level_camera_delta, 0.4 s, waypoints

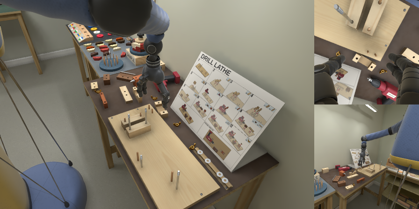R -16 635 839, 0 100 -1, -74 0 67, 119, tips 0 -72 177, 15 70 178, -15 70 178. Base. Camera 749, 0 63 78, 100 0 0

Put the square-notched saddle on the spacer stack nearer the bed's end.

R530505525500544499501t500500500i500500500m500500500 B500500500
